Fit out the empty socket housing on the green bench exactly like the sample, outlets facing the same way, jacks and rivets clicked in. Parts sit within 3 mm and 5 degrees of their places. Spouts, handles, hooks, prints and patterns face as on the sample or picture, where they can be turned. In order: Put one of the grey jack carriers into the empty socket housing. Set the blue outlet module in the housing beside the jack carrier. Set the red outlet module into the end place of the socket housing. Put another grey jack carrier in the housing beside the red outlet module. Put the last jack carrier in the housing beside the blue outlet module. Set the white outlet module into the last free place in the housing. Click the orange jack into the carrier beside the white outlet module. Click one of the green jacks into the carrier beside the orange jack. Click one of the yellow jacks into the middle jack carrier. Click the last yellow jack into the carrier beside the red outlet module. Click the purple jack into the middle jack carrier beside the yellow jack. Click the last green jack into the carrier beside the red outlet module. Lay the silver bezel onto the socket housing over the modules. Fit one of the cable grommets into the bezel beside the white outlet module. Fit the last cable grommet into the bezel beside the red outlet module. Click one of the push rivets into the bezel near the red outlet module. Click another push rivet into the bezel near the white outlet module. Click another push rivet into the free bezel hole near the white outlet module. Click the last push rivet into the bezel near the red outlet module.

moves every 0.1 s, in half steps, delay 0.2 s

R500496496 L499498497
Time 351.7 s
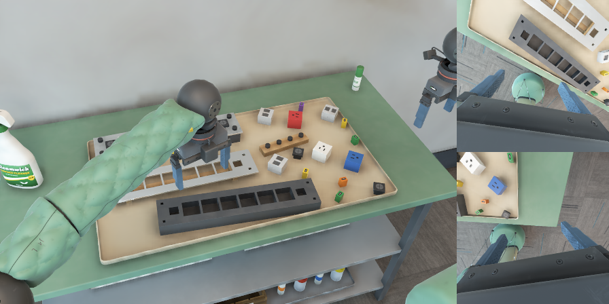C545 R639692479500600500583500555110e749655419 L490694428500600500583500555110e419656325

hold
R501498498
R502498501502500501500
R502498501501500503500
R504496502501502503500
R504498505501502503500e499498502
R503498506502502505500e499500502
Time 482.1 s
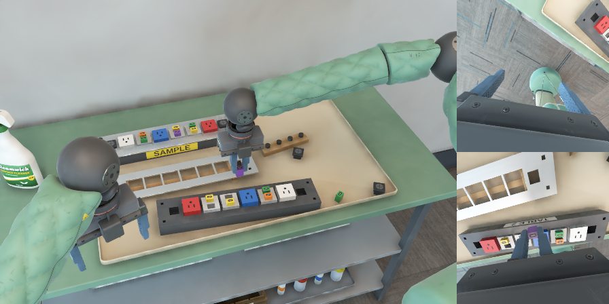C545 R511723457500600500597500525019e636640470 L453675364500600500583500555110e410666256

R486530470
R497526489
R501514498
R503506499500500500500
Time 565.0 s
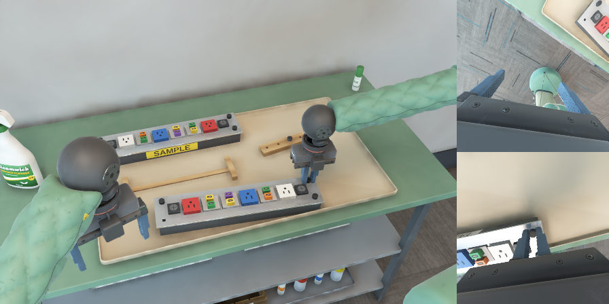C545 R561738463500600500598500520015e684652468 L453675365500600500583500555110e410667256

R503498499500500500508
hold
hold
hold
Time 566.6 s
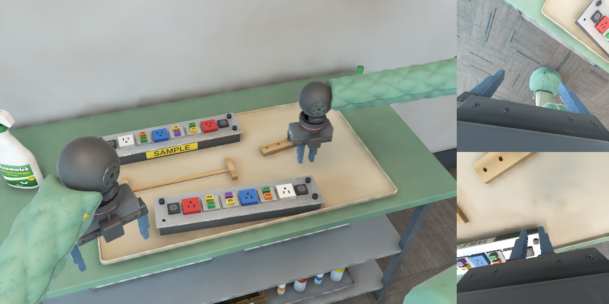C545 R559728478500600500598500520023e683650467 L453675364500600500583500555110e410667256

R487504608e457514518
R487512595e455514517
R491526574
R495534549
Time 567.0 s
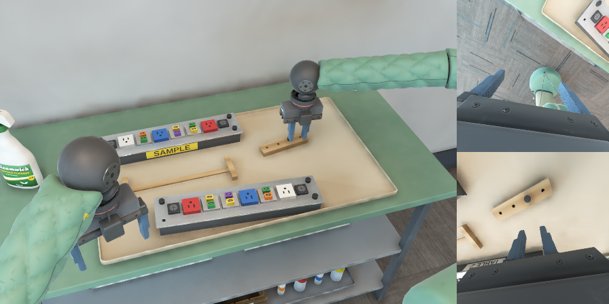C545 R555729501500600499598500520030e677652470 L453675365500600500583500555110e410666256

R498532521
R502524505
R503512499
R501504498
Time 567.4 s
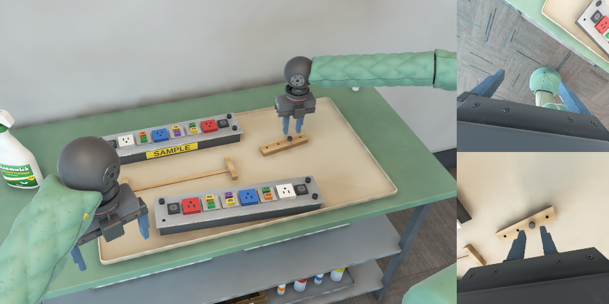C545 R554735512500600500598500520030e672656472 L453675365500600500583500555110e410667256

R501500498
hold
hold
hold
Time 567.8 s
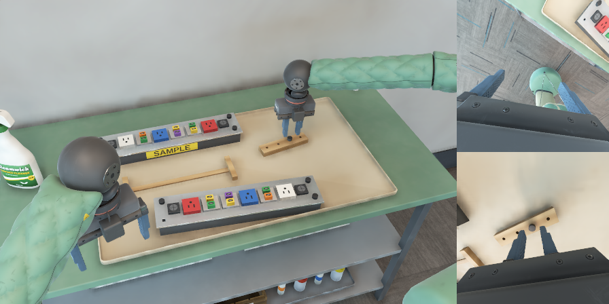C545 R554737512500600500598500520030e672657473 L453675364500600500583500555110e410667256

R501508498
R498518499
R498524499
R500520500e483508507
R503512499
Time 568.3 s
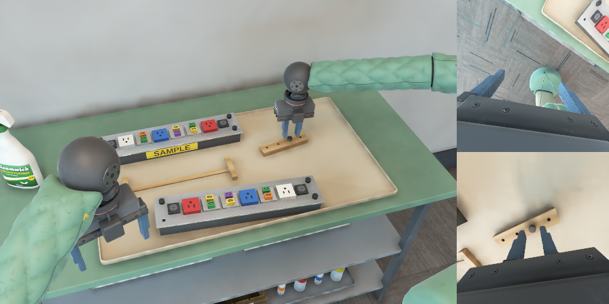C545 R553740512500600500598500520030e671658473 L453675364500600500583500555110e410667256

hold
hold
R503498499500500500471
hold
